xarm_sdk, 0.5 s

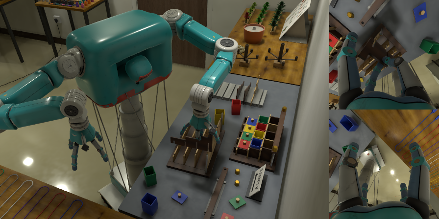R 328 -384 290, -1 -1 -100, -91 -41 1, 126, tips 0 -73 123, 72 0 123, 0 72 123, -72 0 123. L 469 25 190, -2 0 -100, 47 -88 -1, 0, tips 0 4 122, 75 0 122, 0 -7 122, -76 0 122. Base. Camera 1079 -621 1045, -62 48 -62, 65 76 -5
right.set_servo_cartesian([328.4, -383.6, 289.7, 179.2, -0.3, -65.5])
right.set_gripper_position(850)
right.move_thumb(0.0, -72.6, 123.2)
right.move_index(72.4, 0.0, 123.3)
right.move_middle(0.0, 72.5, 123.2)
right.move_ring(-72.4, 0.0, 123.3)
left.set_servo_cartesian([468.7, 24.6, 189.6, -179.5, 0.8, 28.4])
left.set_gripper_position(0)
left.move_thumb(0.0, 4.0, 121.8)
left.move_index(75.0, 0.0, 122.1)
left.move_middle(0.0, -7.3, 121.9)
left.move_ring(-75.8, 0.0, 121.6)
base.move(0.0, 0.0, 0.0)

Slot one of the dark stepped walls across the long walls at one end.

right.set_servo_cartesian([328.2, -383.5, 289.8, 179.2, -0.3, -65.5])
right.move_thumb(0.0, -72.5, 123.2)
right.move_index(72.3, 0.0, 123.3)
right.move_middle(0.0, 72.3, 123.3)
right.move_ring(-72.3, 0.0, 123.3)
left.set_servo_cartesian([468.0, 23.4, 150.0, -179.6, 1.8, 28.4])
left.move_thumb(0.0, -22.1, 98.8)
left.move_index(74.9, 0.0, 122.2)
left.move_middle(0.0, 29.6, 83.0)
left.move_ring(-76.2, 0.0, 121.9)
